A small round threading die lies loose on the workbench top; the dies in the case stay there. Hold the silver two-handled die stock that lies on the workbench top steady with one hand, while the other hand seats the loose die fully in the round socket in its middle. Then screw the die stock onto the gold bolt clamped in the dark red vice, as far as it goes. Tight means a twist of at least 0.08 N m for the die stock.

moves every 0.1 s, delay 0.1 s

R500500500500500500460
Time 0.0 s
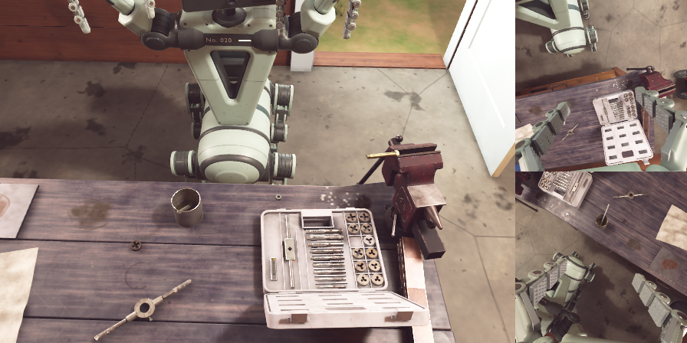C551 R431623442514596478405507470116e380614509 L528627440500600500600500497116e565606506

R499504494498500499460
R497510485495501498460
R495521475493501497500e481516494
R494532468490502496500e473524491
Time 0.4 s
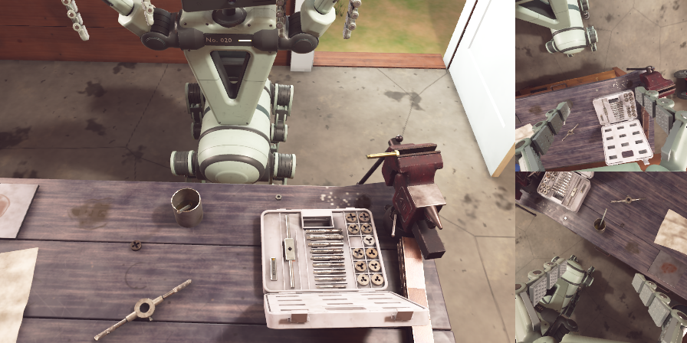C551 R431626437516595473405507470116e378615509 L528627440500600500600500497116e565606506

R494538465489502495460e470530489
R494540467490502496460e473531489
R495542468491502497460e479526492
R496542468492502498467
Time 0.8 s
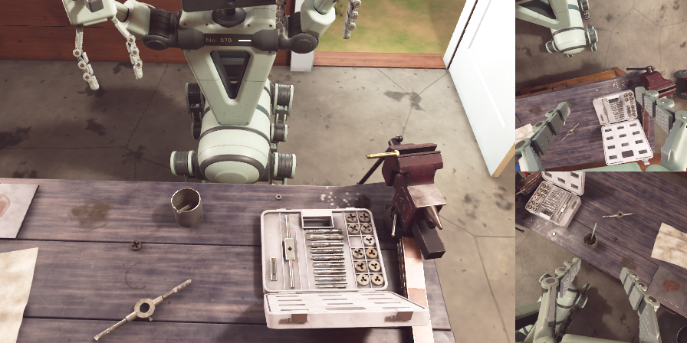C551 R428643423520589459404509472070e367627504 L528627440500600500600500497116e565606506

R496543469493502498500
R495544470494502499500
R496544470495502499500
R497544470495502499500e495513491
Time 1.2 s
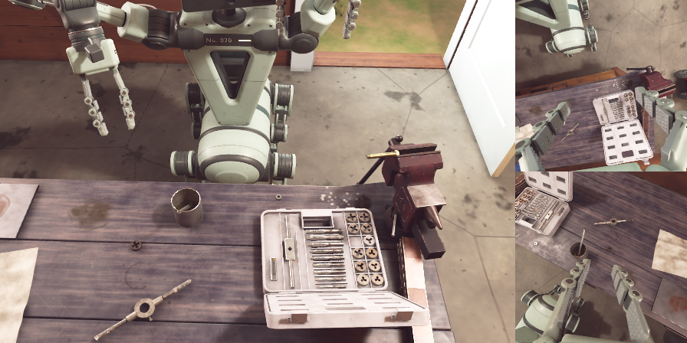C551 R426662409520584450404508474044e360636501 L528627440500600500600500497116e564606506

R498544470495502500500e497511491
R498544471495502501500e499511488
R499545471495502501500e501511486
R500545472495503501500e503509484
